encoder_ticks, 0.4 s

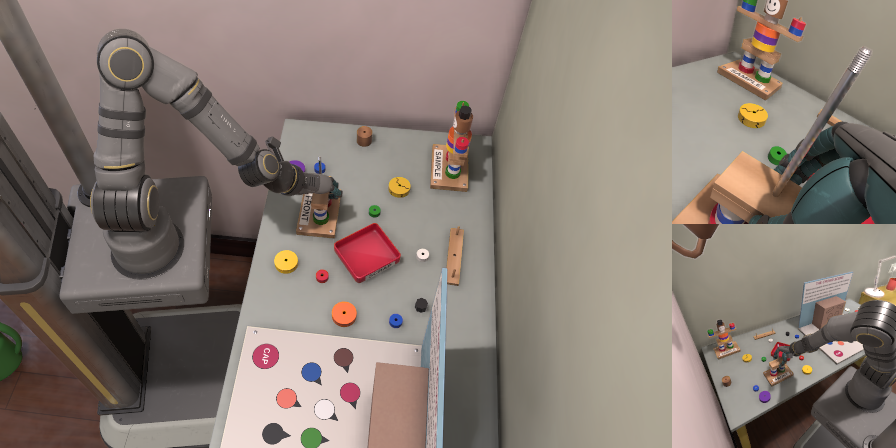R joints -83 29 -69 142 -46 -26 97, 428 130 851, 8 37 -93, 98 -18 1, 31, tips 14 17 104, 17 61 105, 3 61 105. Torso joints 507. Base. Camera 399 -717 1961, 4 56 -83, 100 -8 -1
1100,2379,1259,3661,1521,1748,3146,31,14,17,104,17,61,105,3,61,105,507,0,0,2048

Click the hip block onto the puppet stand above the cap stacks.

1117,2411,1280,3661,1546,1722,3142,15,17,53,89,16,36,96,4,48,101,507,0,0,2048
